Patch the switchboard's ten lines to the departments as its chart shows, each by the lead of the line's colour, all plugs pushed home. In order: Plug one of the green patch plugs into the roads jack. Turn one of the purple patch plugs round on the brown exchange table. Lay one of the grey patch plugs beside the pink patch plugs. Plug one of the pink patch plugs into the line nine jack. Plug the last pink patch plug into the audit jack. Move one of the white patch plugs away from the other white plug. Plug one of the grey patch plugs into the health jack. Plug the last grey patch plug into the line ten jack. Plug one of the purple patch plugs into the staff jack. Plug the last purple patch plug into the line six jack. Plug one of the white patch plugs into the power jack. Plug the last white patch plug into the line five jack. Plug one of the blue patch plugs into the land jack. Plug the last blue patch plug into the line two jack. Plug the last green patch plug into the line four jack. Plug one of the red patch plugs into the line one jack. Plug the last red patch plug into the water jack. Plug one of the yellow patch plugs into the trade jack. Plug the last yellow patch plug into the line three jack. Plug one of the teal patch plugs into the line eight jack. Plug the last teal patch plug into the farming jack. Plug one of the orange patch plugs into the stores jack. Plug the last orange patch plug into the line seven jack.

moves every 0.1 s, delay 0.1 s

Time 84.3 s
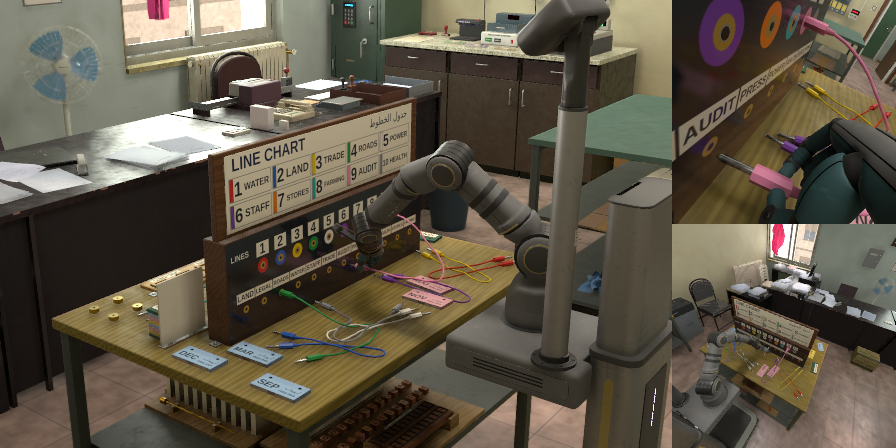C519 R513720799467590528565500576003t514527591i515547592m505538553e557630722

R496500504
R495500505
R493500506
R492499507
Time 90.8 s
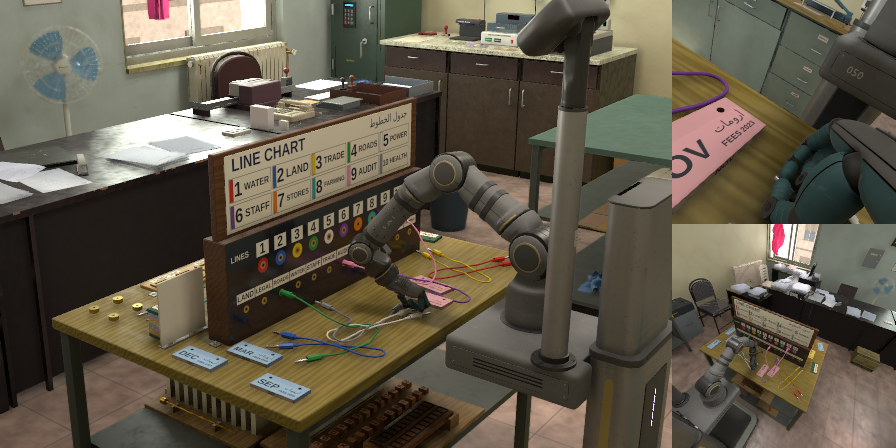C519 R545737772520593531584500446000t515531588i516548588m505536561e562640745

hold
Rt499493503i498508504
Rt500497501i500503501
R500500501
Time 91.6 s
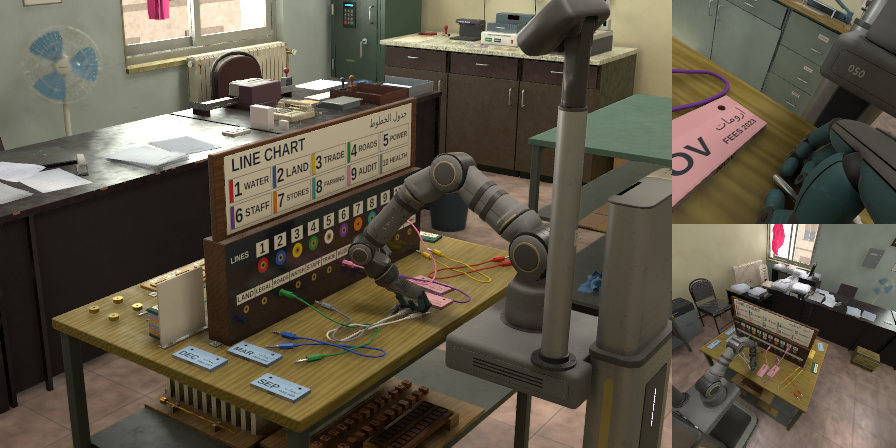C519 R545737772520593531584500446008t515525591i515554592m505536563e562640745

Rt500505500
Ri500494500
Rt500502500i501494500
Ri501494500
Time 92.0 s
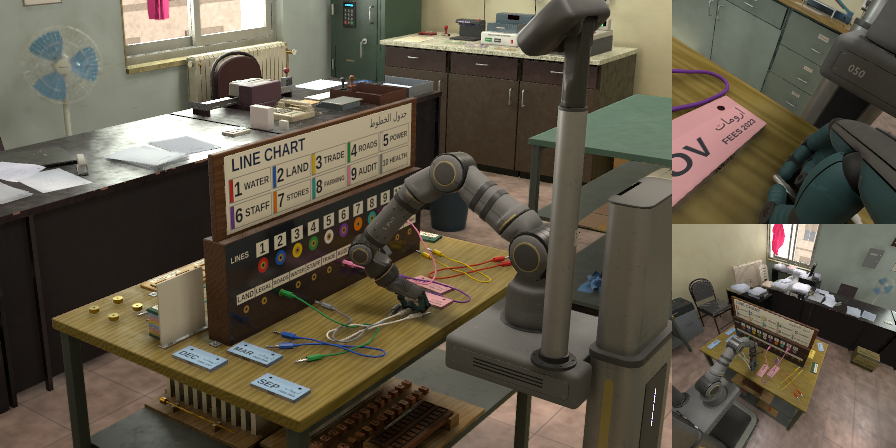C519 R545737772520593531584500446000t515530591i515548593m505536563e562640745

Rt500503497i501494496m500500499
Rt502514490i503486488m500500498
Rt504523482i506479480m500500497
Rt504524481i505479481m500500497
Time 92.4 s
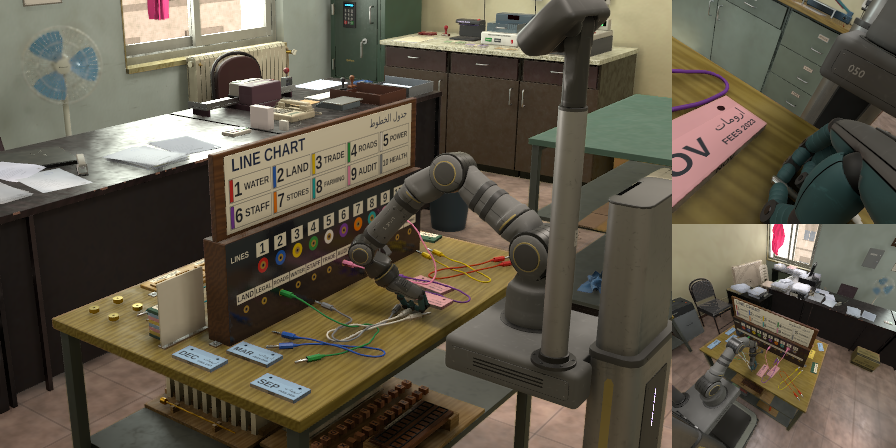C519 R545737772520593531584500446000t515532588i516544590m505536561e562640745

Rt504524483i505478481m500500497
R500498501i506478482m500500497
R500494501500499500500
R499489501t504523482i506478480m500500497e507495503
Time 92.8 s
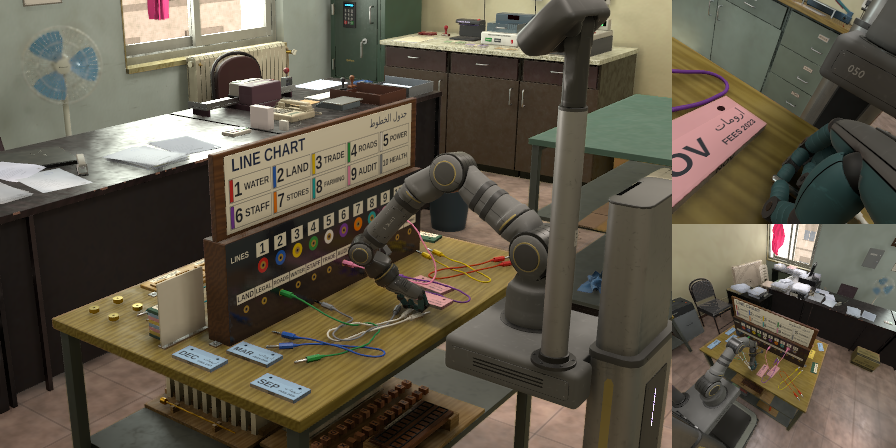C519 R545736772520593531584500446000t515533589i516544591m505537557e562639745

R498483502500498500500e509493503
R494482505500495500500e507494501
R488483509500491500500m500500498
R479488513500487500500
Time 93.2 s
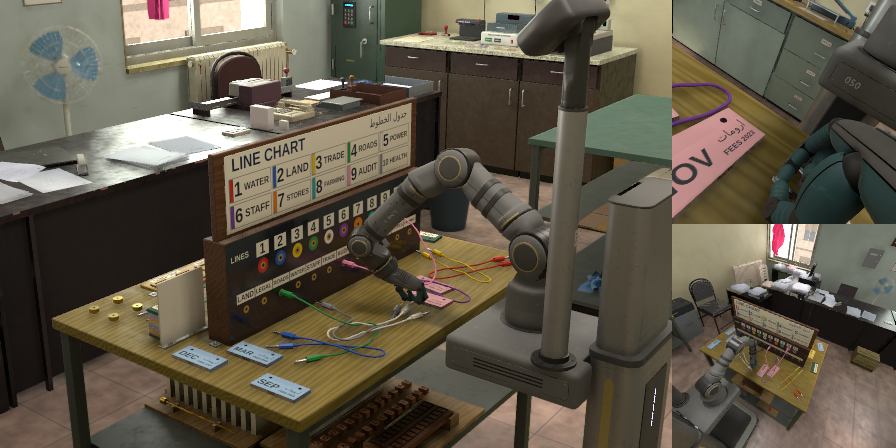C519 R543731774518593532587500451000t515532589i516544591m505537555e565637746

R471494516500483500500
R466500519500480500500m500501499
R465503519501479500500
R468506517501481500500
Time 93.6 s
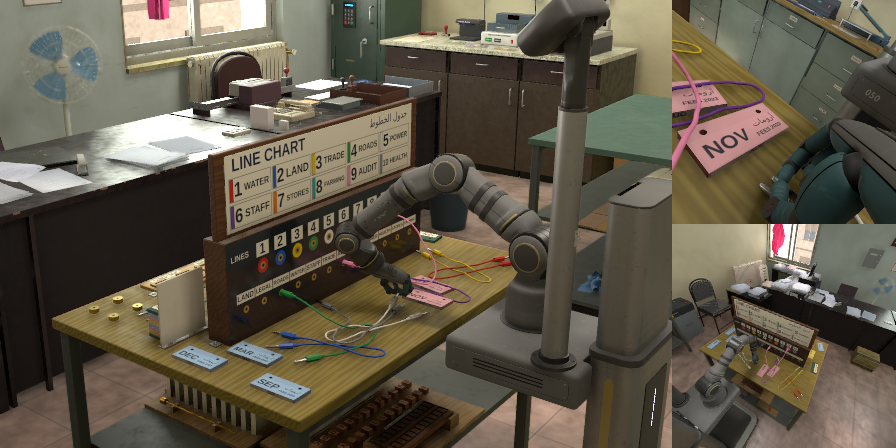C519 R532730780511593535596500471000t515532589i516544591m505537553e560642745

R472509513501483500500
R478512509500487500500
R483514505500490501500
R489513503500493501500
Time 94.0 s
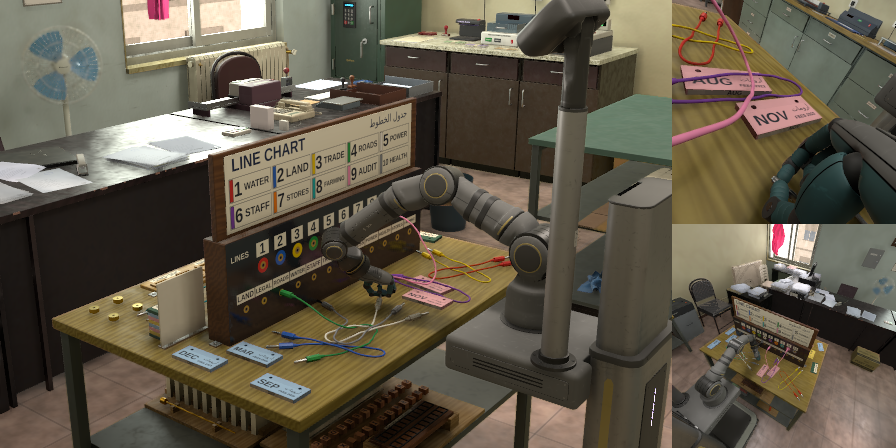C519 R523734784505593537599500489000t515532589i516544591m505538553e556648744

R492510502500495501500
R495506501
hold
hold
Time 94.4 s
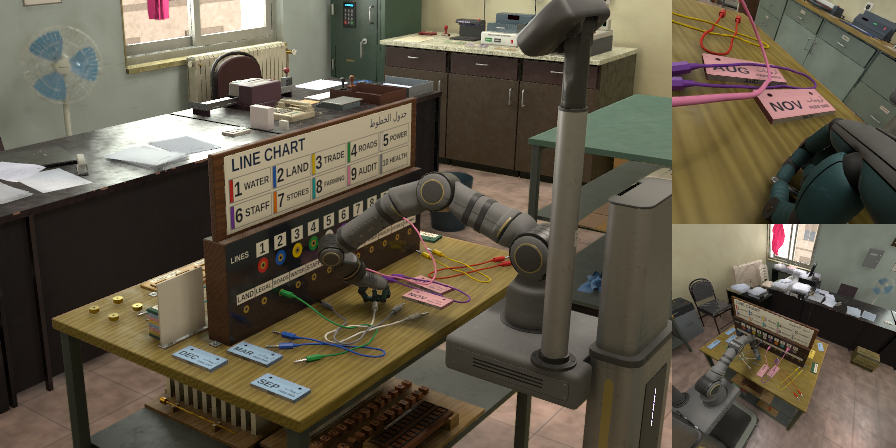C519 R520736784502593537600500493000t515532589i516544591m505538553e554651744

hold
hold
hold
hold
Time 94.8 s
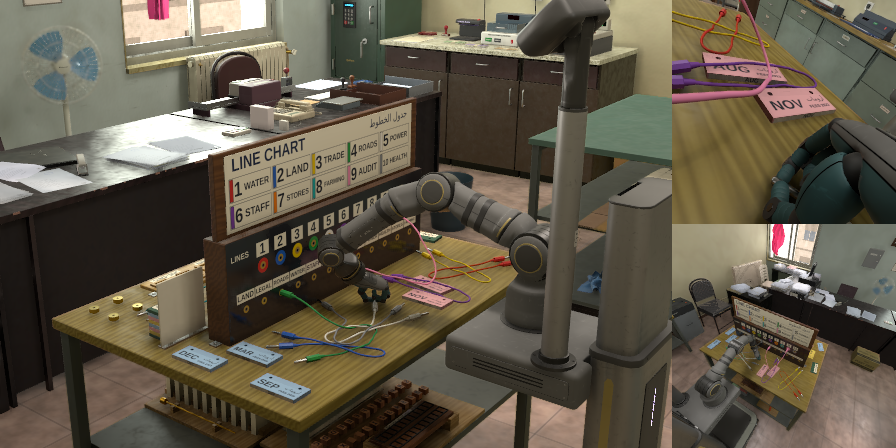C519 R520736784502593537600500493000t514532589i516544591m505538553e555651744

hold
R501501501t504517488i504484488
R501502501t501504498i501495498
Rt500499500i500501500
R500500500t500499500
R502493499t500498499i500502499
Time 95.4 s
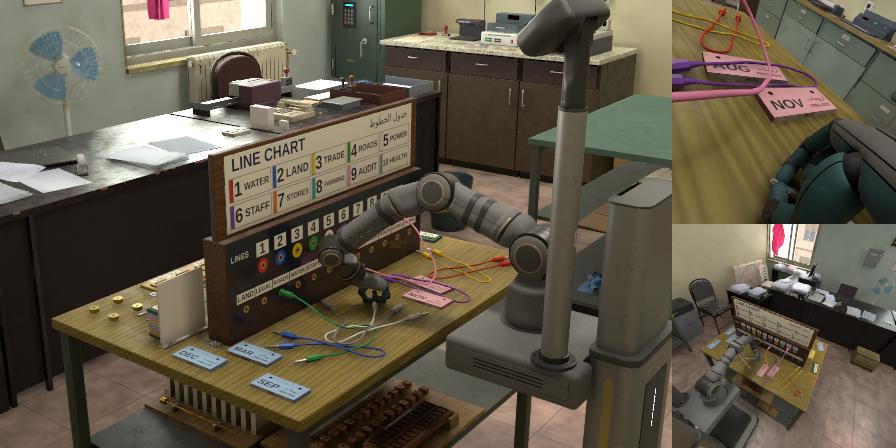C519 R521737784502593537600500493000t514531590i516545592m505538553e554651744

R504486497t500498500i500502500
R506481496t500493500i499508500m500499502
R506482496t499490500i498512500m500500505
R504488498t499492501m500499506
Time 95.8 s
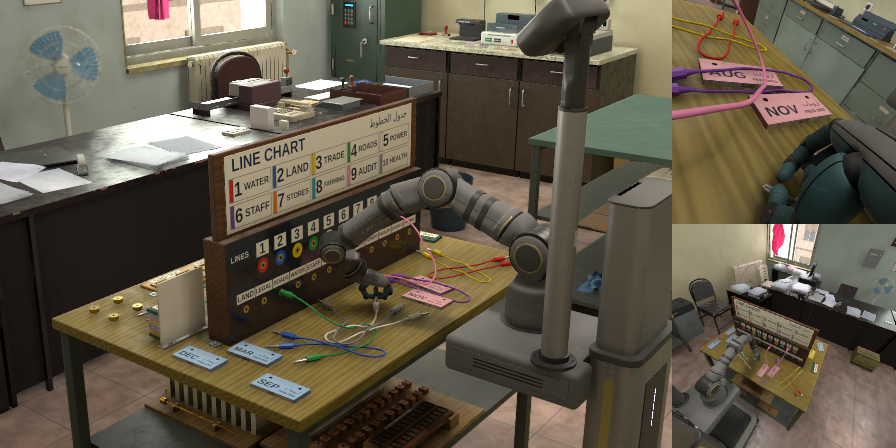C519 R522732783502593537600500493004t514527590i516550591m505537554e557646743

R502494499t500495501i499506500m500499506
Rm500500504
Rm500500503
hold
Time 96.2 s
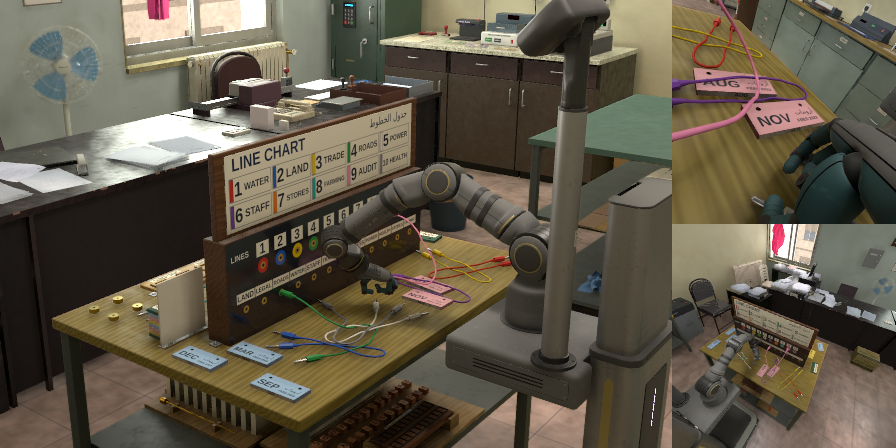C519 R523730782502593537600500493014t514520591i514558591m505536562e557645743

Ri500501500
R501499497501501500500
R503498492502503499500
R505496484503506499500
R506496477504509499500
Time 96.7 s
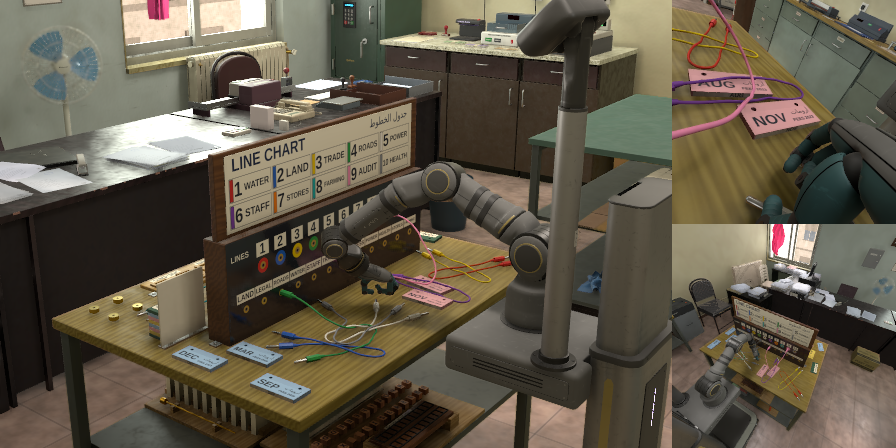C519 R523729780504592539599500490015t514520591i514559591m505536562e557644742

R508495470506513499500
R510495466507515498500
R511497467506515498500
R510501472505514498500
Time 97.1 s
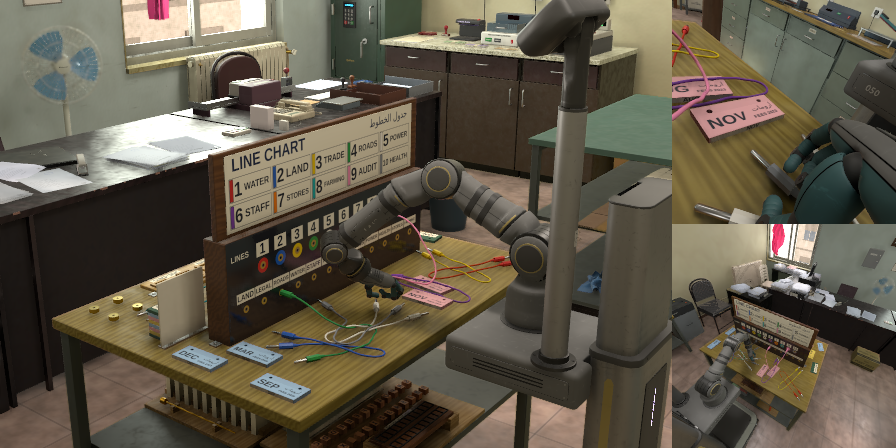C519 R527728769512589545596500474015t514520591i514559591m505536562e556641739

R509505481504511499500
R507508488503508499500
R505508496
R503507501501502500500
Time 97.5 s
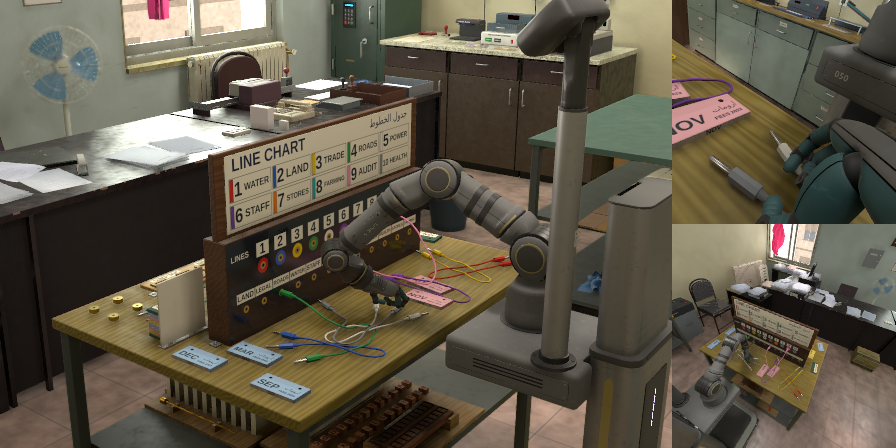C519 R530730763519586547593500463015t514520591i514559591m505536562e555642738

hold
R501502502
hold
hold
R503502504
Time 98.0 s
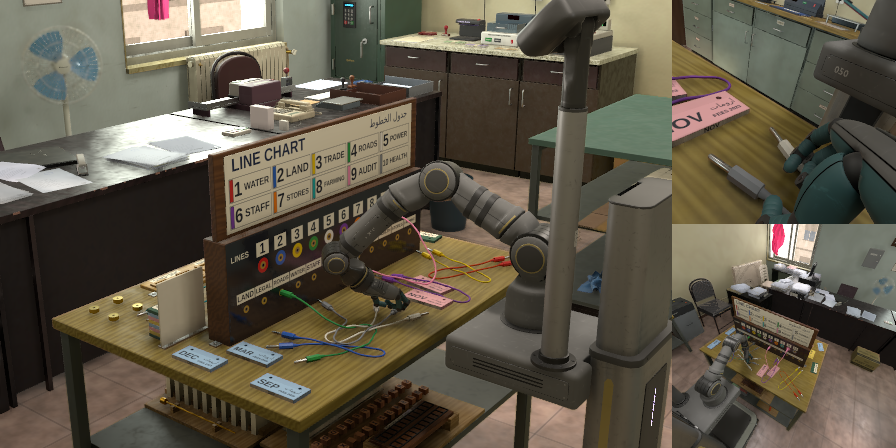C519 R530731764519586547593500463015t514520591i514559591m505536562e555643738

R506504508
R509507512499500500500
R509509513
R507510510
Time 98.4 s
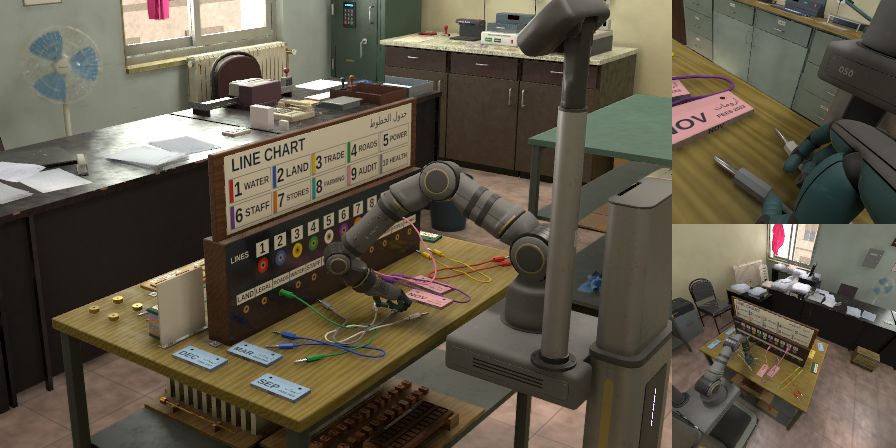C519 R532733766519586547593500463015t514520591i514559591m505536562e556643740

R505510506
R503508503
R502506501
hold
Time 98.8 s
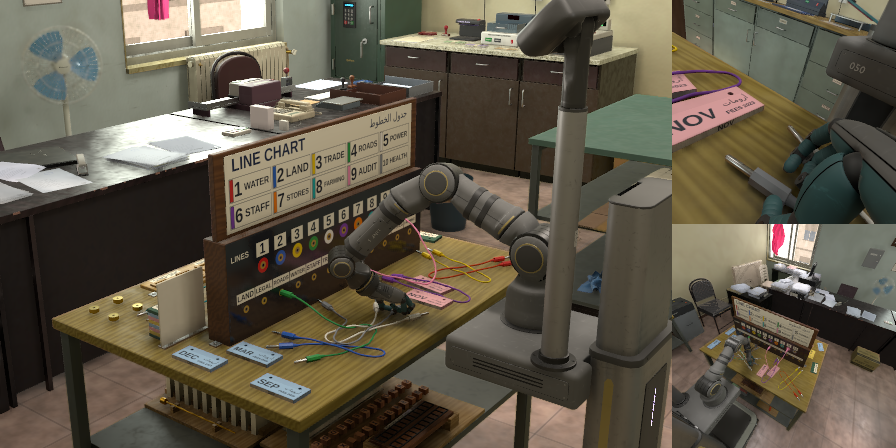C519 R534736769519587546593500463015t514520591i514559591m505536562e555645741

hold
R500500500
hold
hold
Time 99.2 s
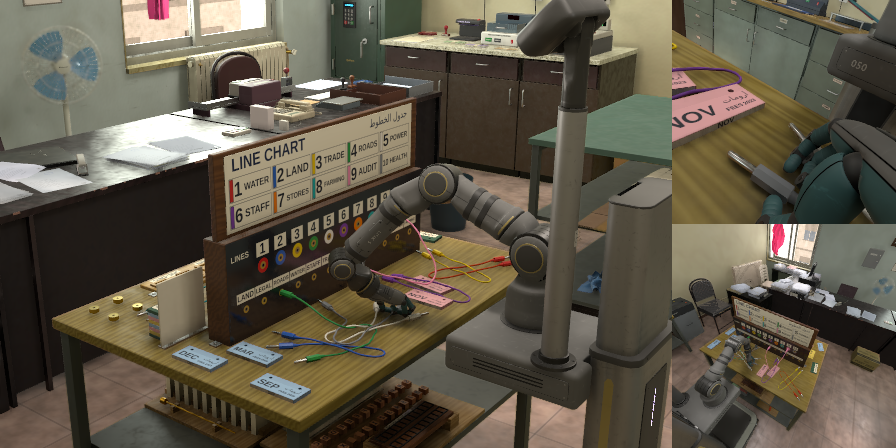C519 R534737768519587546593500463015t514520591i514559591m505536562e555645741

Rt500505500i500496501
hold
Ri500495500
Ri501495500
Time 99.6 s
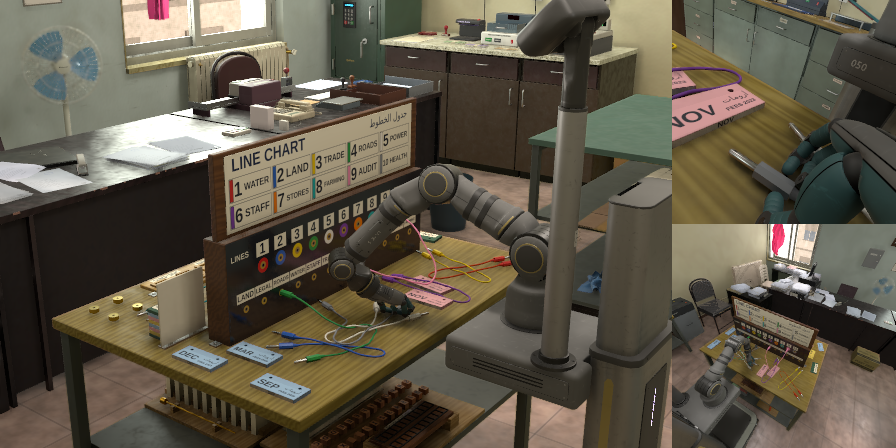C519 R534737768519587546593500463009t514524591i514555592m505536562e555645741

Ri501495500
Rt500502500i500495500
Rt500502500i500495500
Rt501504498i501495497
